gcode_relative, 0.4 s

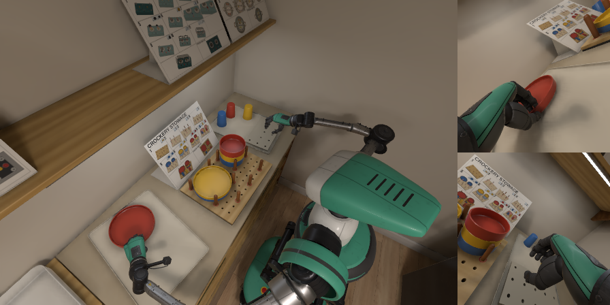R 460 -383 1084, 38 1 -93, 93 1 38, 32, tips 15 23 124, 21 70 125, 4 70 125, -12 70 122, -27 73 109. L 660 418 904, 43 -23 -87, -75 44 -49, 0, tips 15 -39 124, 21 -56 125, 4 -52 125, -13 -53 123, -27 -52 109. Base. Camera 190 495 1895, 34 -56 -75, -83 -55 4

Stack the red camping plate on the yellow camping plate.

T1 G91 G1 X0.0 Y0.0 Z0.0 A0.0 B0.0 C0.0 S32.1
T2 G91 G1 X0.5 Y-0.2 Z19.4 A0.0 B0.0 C0.0 S0.1
T2 M100 (thumb) 2.0 -9.8 -7.3
T2 M100 (index) -0.7 6.3 -3.1
T2 M100 (middle) -0.2 3.9 -2.7
T2 M100 (ring) 0.6 3.7 -2.0
